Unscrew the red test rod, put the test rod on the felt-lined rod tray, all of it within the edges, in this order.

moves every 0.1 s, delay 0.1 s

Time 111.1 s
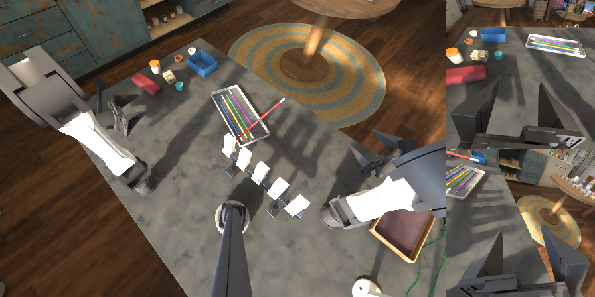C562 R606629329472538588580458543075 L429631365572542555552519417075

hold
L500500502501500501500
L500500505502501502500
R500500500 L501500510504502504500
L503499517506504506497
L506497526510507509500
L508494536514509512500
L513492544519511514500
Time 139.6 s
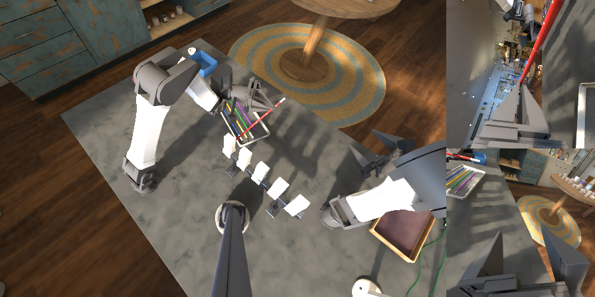C562 R606629329472538588580458543075 L542623352597499474502600507005

L469550491538504559500
L464545498547503566500
L460538505553501571500
L457530510557499573500
L456522515559497573500
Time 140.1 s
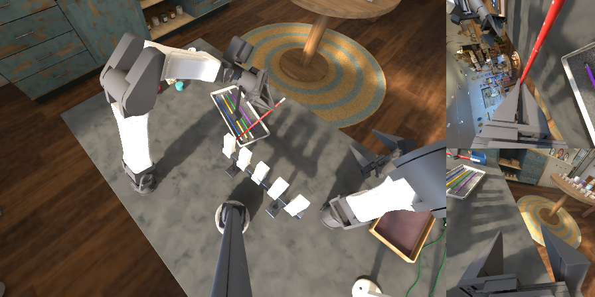C562 R606629329472538588580458543075 L543624353584554489458575551005

L455514517560496572500
L455507518560495571500
L458499519559495570500
L463493519559496568500
L472490518555497563500
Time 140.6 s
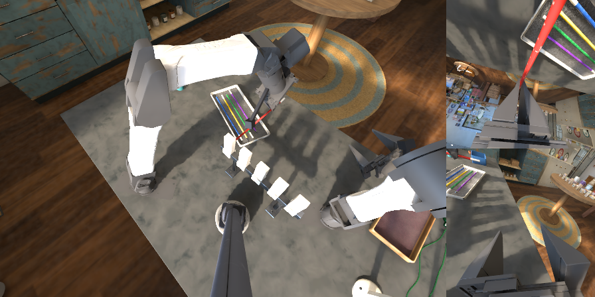C562 R606629329472538588580458543075 L542624354535584542433491574005

L481489516550499556500
L492493514539500543500
L501496513528501529500
L505498512516502515500
L507499511507502504500
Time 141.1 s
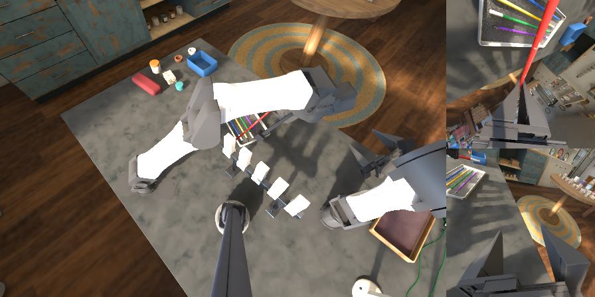C562 R606629329472538588580458543075 L541624355494563578453430554005

L508500510
L509500510502502499500
hold
hold
L512505500493503489532
L516509491484504479500
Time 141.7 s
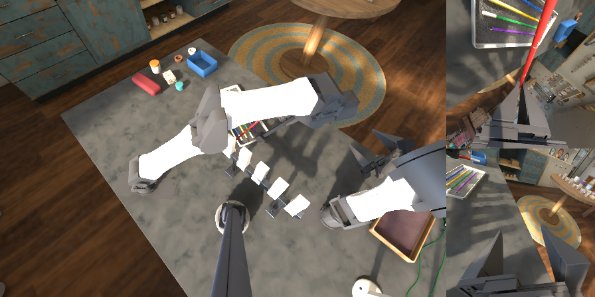C562 R606629329472538588580458543075 L541624356493561579454428552005

L521509485470506467500
L524498480459507456500
L529483481450507445500
L530478481444508440500
L529475482442509438500
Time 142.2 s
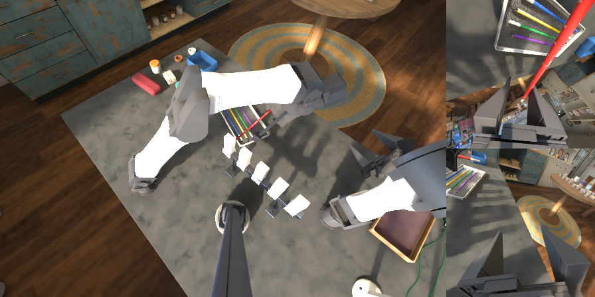C562 R606629329472538588580458543075 L542627353518582554438467571037

L527473482442510437500
L525469482443511436500
L522463483445512435500
L517455487447512435500
L512448491450512435500
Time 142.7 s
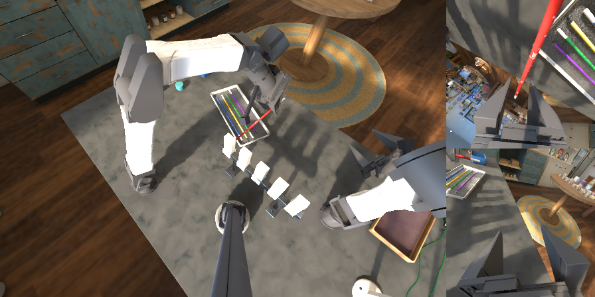C562 R606629329472538588580458543075 L543626353571571502445554564037

L503448490454512438500
L494451488458512442500
L490464485464511451500
L488481485468510462489
L489497487475508475500
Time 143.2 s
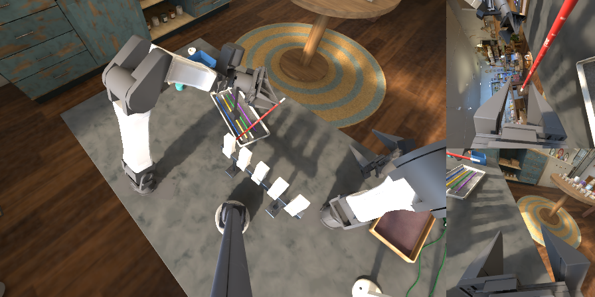C562 R606629329472538588580458543075 L543621354597511478494598521037

L492502490482505484470
L494498493490503490500
hold
hold
L496503496501502499500
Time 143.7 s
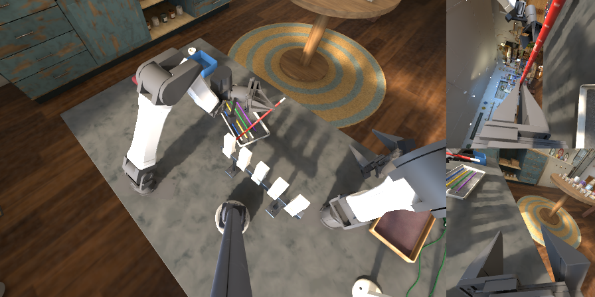C562 R606629329472538588580458543075 L542623352596492475509600500005

L496515496503502506500
L496527496506502514500
L492538494513502525500
L486547492520502537500
L478549491529503549500
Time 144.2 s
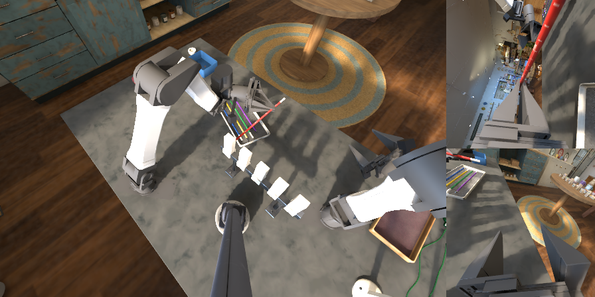C562 R606629329472538588580458543075 L542623352597499474502600507005

L470550492538504558500
L465545498546503566500
L460538505552501570500
L458530511556499572500
L456521515559497572500
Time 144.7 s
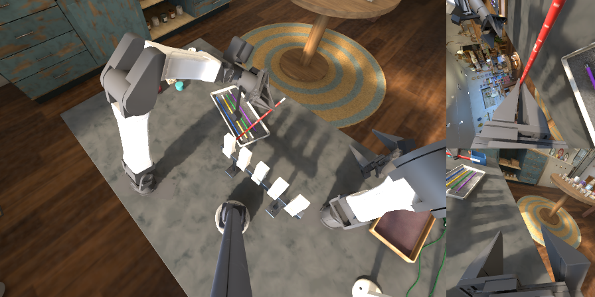C562 R606629329472538588580458543075 L543624353584554489459575551005

L455514517560496571500
L456506519559495570500
L459499519559495569500
L464493519558496567500
L472490518555497562500
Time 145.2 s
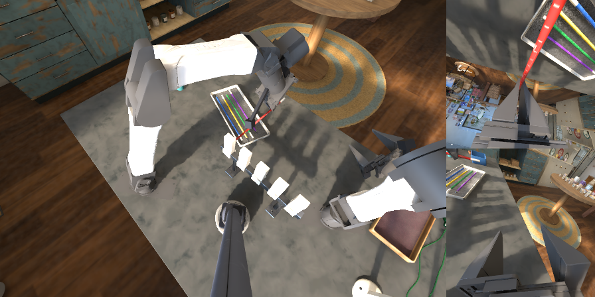C562 R606629329472538588580458543075 L542624354535584541433492574005

L481489516550499555500
L492492514539500542500
L501495512528501529500
L505498511515502515500
L508499510507502504500
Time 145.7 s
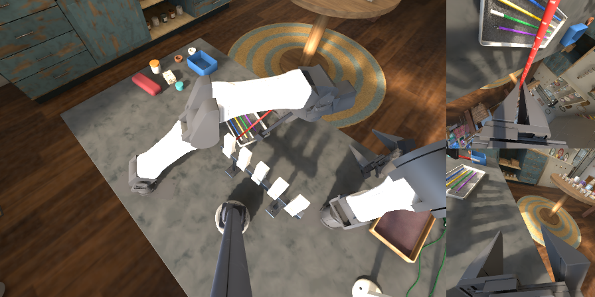C562 R606629329472538588580458543075 L541624356495564577452431554005

hold
L509500509502503498500
hold
hold
L513504500494503490532
L516508491485505480500
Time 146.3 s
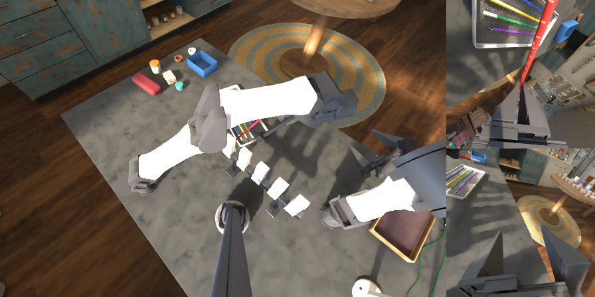C562 R606629329472538588580458543075 L541624356494562578454429553016

L519507484471506468500
L522496479459507457500
L527483479449507446500
L530478480444508441500
L528476482442509439500
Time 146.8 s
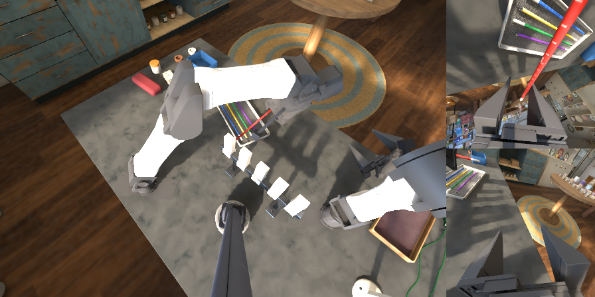C562 R606629329472538588580458543075 L542626353524584549437475573037

L526474482442510438500
L524469482442511437500
L522462483444511435500
L518455487447511434500
L511449490450512434500
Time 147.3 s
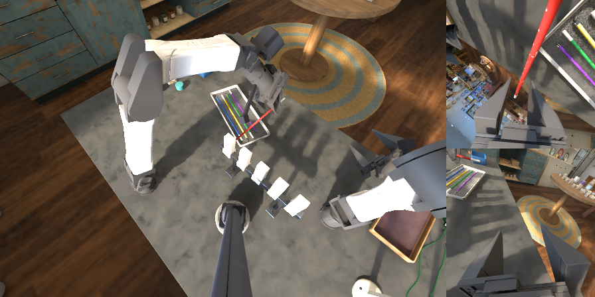C562 R606629329472538588580458543075 L543626354575566498449561560037

L503449490454512437500
L494451488458512442500
L490463486464511451500
L488481485469510462489
L489497487475508475500
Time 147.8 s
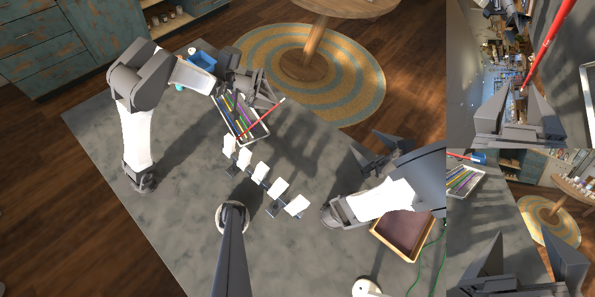C562 R606629329472538588580458543075 L543622354597507477497599517026

L492503490482505485474
L494499493
hold
hold
L496504495500503499500
